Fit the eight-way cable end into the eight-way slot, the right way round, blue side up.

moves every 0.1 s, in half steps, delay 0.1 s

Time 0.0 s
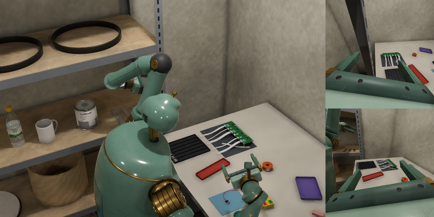C533 R565779574488507599595471514110e542832485 L486755692590529533527522406110e493704644

hold
L492506497500500502500
L481516493500500506500
R498498500 L467528488501500514500
L453538483501500520497
L444544476502500526500
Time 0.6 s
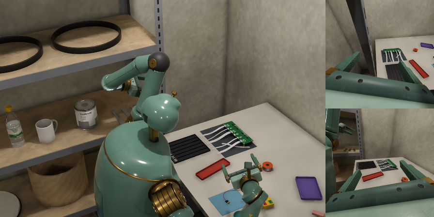C533 R565779574488507599595471514110e542832486 L481760690587536533525525407109e490704646

L440550468500500532497
L437550464501500536500e501510538
L439546464499500536495e507514548
L439540462497500536500e505512540
L439536458495502536494e503512536
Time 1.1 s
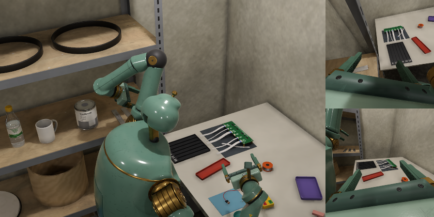C533 R565779574488507599595471514110e542832486 L464773681573560534517532407099e487705654

L439532454495502536500e503514536
L442530452493502537492e502512530
L442526450491502537500
L444520446490502535492
L448514444488504533500
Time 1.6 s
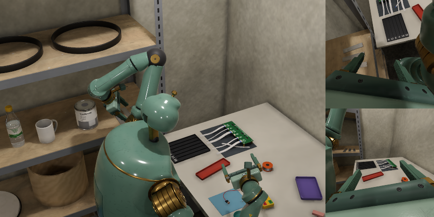C533 R565779574488507599595471514110e542831485 L448781668549582529505530405077e487707663

L448510440486504535491
L449504437486504535500e509508509
L453500437484504533492e510506503
L457496435484504531500
L461490433482504531492
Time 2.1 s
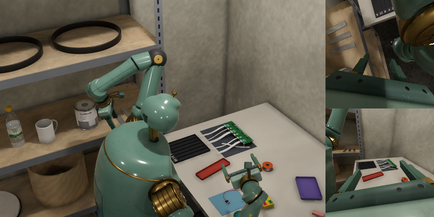C533 R565779574488507599595471514110e542832486 L435783651522596517494518402060e487709666

L463484432480502532500
L467478432480502532494
L471474430480504532500
L475470430480504530500e526510496
L477466431478504530500e526510496
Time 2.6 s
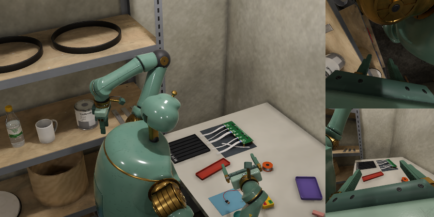C533 R565779574488507599595471514110e542832485 L426777632493600500488499401046e491711667

L475466432478502530500e522510500
L477464433478502528500e520510501
L481458435476502528497e524512500
L488452439476502530500
L492450444478502530500
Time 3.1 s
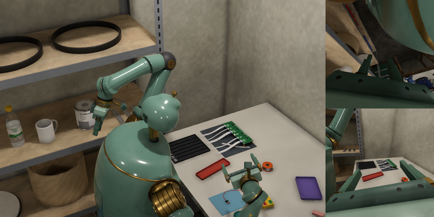C533 R565779574488507599595471514110e542832486 L421767613467592480489476404043e497713665

L495444454480502530500
L497438462480502530500
L500436476482502531500
L503432492486504533500
L505434514492508531500e550542496
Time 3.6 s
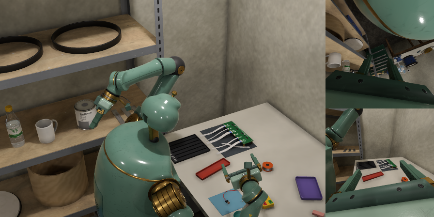C533 R565779574488507599595471514110e542832485 L420750603442574467497457410043e507719666

L504438532498510528500
L503452538502512522500
L501468536501510516500
L500480524503506510500
L499492510
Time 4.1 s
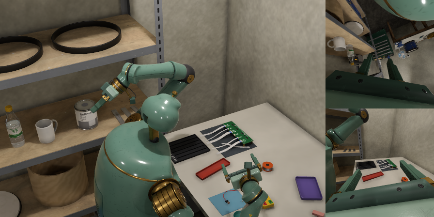C533 R565779574488507599595471514110e542832486 L422737612425559471499455411043e518730666

L498500502500502500500
hold
hold
R498496500e497492492 L498496500
R496484498e497472480 L496486498e483484517
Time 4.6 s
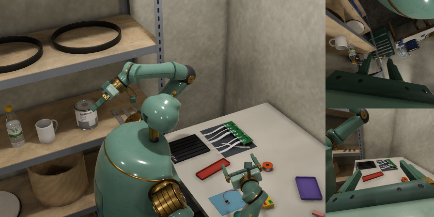C533 R565779574488507599595471514110e542832486 L422737612424559472498455411043e519730666

R496470498500500498500e494454472 L494474498e472474528
R496458498e494440474 L494464498500500498500e470468528
R498450500e496434476 L496454498e470462524
R498446500e499434480 L498448500e471462520
R498454498e495442486 L500454500e477466516
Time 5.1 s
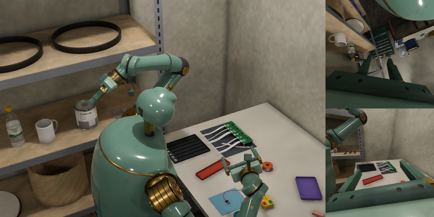C533 R564768574488507599594470514110e541818479 L421727612424559473497455411043e512723671

R500460500e491448489 L498458500e481468511
R500460500e491448491 L498460500e483468511
R500460500e491448491 L500460500e483468511
R500460500e491450491 L500460500e483468509
R500458500e493448492 L500458500e483466509
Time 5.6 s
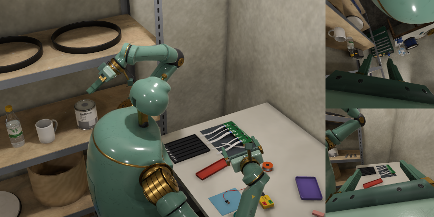C533 R564756574488507599594470514110e540803476 L421715612424559473498455411043e507714675

R500458500e493448492 L500458500e483466509
R500460500e493448492 L500460500e485466509
R500460500e493448490 L500458500e485466509
R500460500e493448490 L502458500e483466509
R502468500e491452491 L502466500e485470511
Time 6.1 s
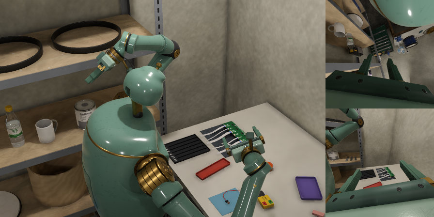C533 R564745574488507599594470514110e538788474 L421703612424559472498455411043e502705678

R502480500e489460491 L502478500e487478513
R500494500500500502500e493478492 L502490500e491490511
hold
hold
L498498500
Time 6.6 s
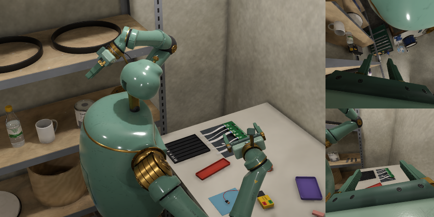C533 R565742574488507599595471514110e536780472 L422699612424559472498455411043e499700680

hold
L498500500500500502500
L498496502498502504500e498504504
L498486504495506508500e491504511
L498472506489510515500e483508521
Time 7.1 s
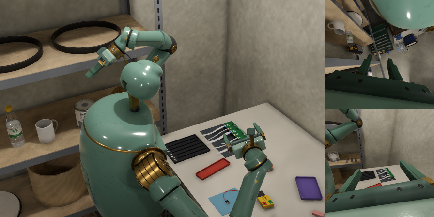C533 R565741574488507599595471514110e536780472 L422699613423557473497454411043e499701681

L499454510482514525500e474514532
L503438512470516534500e465518539
L513422513461514541500e461524543
L496500504500502500500
hold
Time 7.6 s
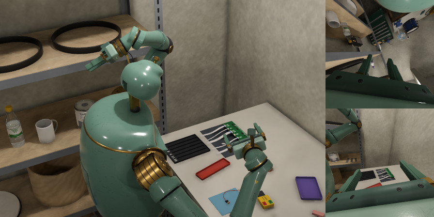C533 R565741573488507599595471514110e536780472 L422691614414543474498445417043e495703686

L500498498
hold
hold
hold
Le525510486
